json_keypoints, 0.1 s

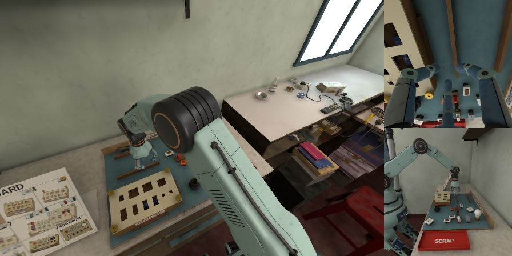R 512 242 100, 0 0 -100, 82 -57 -1, 37, tips 0 -26 147, 23 13 146, -23 13 147. Base. Camera 49 180 732, 67 -26 -70, -36 -93 0
{"arm": {"points": [511.9, 241.0, 220.3, 488.3, 257.8, 100.5, 534.7, 225.3, 100.2], "thumb": [0.0, -26.1, 146.8], "index": [23.0, 13.5, 146.4], "middle": [-22.7, 13.0, 146.9]}, "base": [0.0, 0.0, 0.000]}

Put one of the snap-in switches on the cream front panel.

{"arm": {"points": [539.7, 185.8, 213.3, 524.7, 210.2, 93.4, 553.2, 161.0, 93.3], "index": [23.0, 13.6, 146.3], "middle": [-23.3, 13.0, 146.9]}, "base": [0.0, -0.1, 0.000]}
